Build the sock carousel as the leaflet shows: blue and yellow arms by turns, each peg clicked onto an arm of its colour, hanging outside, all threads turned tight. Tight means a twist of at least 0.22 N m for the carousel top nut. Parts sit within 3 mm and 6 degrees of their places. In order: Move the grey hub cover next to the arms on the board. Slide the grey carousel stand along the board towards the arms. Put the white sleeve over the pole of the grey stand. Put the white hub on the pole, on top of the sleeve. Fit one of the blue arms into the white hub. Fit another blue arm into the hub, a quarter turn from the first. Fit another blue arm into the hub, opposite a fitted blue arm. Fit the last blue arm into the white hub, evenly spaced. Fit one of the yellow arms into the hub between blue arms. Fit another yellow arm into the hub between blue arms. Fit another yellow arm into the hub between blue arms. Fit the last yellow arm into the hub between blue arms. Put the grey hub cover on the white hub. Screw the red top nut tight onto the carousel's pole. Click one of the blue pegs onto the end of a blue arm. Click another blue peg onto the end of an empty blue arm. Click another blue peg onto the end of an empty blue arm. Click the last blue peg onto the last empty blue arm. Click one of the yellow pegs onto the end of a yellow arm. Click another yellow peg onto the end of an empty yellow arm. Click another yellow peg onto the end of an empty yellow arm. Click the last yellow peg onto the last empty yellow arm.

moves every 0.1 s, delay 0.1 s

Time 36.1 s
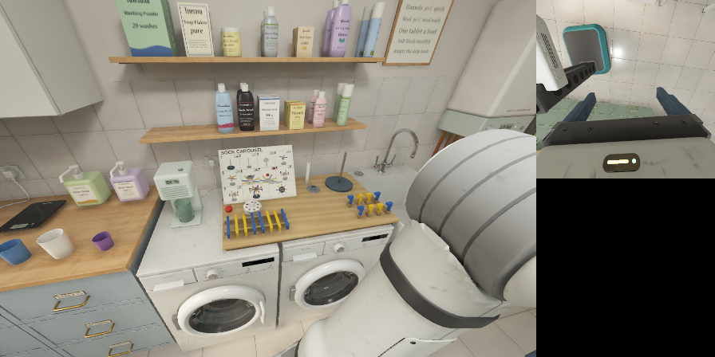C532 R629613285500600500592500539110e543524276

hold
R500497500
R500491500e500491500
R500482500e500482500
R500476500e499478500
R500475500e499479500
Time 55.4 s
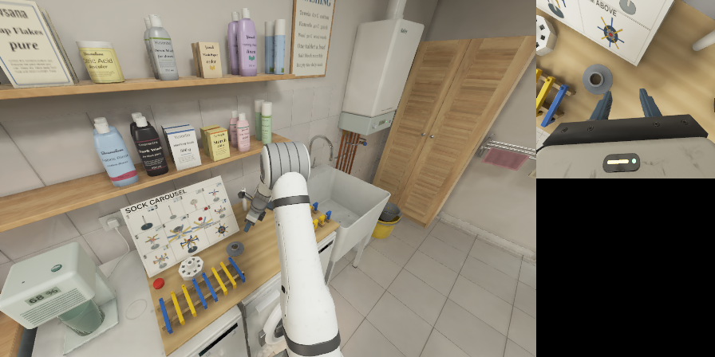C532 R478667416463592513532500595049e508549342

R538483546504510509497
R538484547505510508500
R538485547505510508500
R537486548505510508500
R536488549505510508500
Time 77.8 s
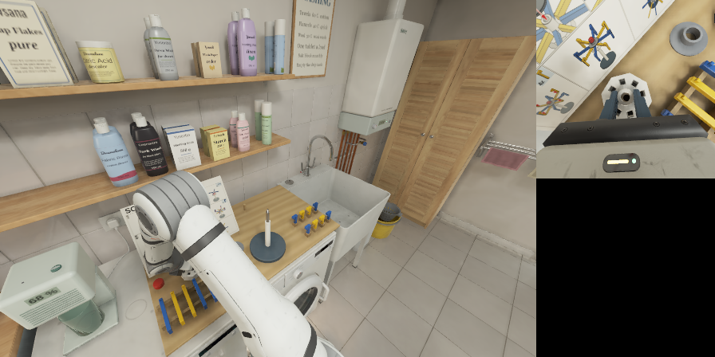C532 R420680374506585552599501487027e459554314

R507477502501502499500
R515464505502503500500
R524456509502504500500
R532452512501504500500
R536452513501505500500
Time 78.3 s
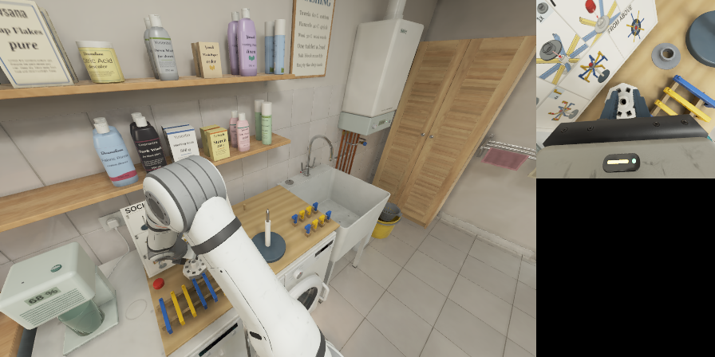C532 R429664377509584554598500482021e468545311

R534457513501505499500
R520475508501503499500
hold
hold
R494506495500499500510
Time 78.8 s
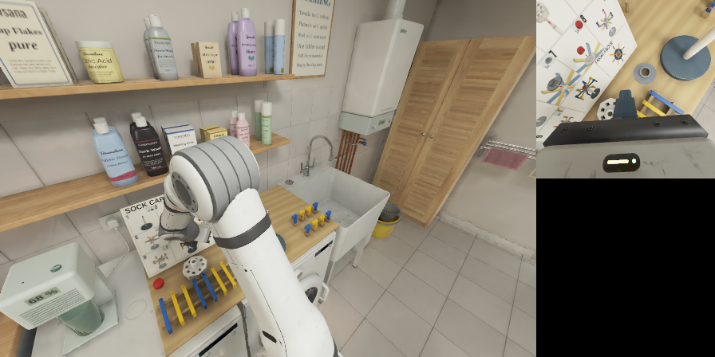C532 R440650381513583554597500477000e482535306

R488512490499498500540
R479522483498497500540
R473530480498496500540
R472535480499495500500
R474535484499495501500
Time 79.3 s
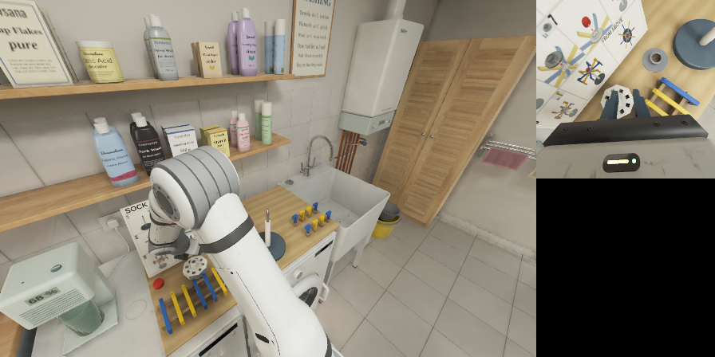C532 R430660373510584553598500482030e474539307

R481529490499497501500
R489521496499498500500
R495511499
hold
hold
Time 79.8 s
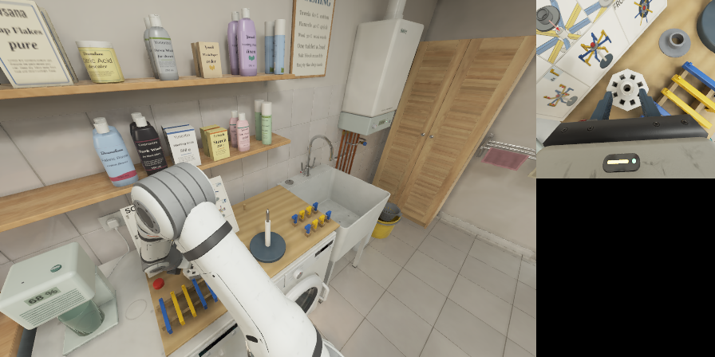C532 R423672370507585552599500487048e464547310

hold
hold
R503508505
R505517509
R504520511
R502517511
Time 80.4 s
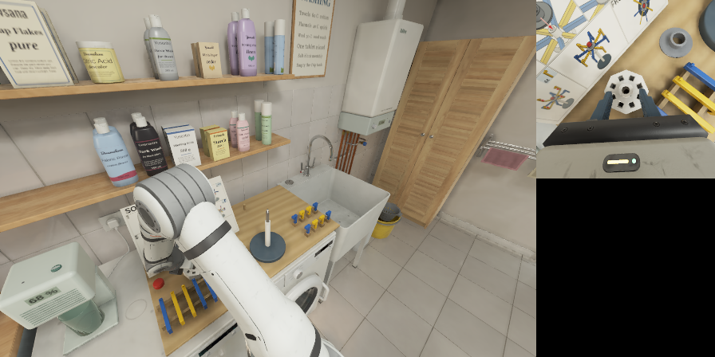C532 R424675372507585552599500487048e462549312

R501510506
hold
hold
R501499500500500500460
R501500500500500500460
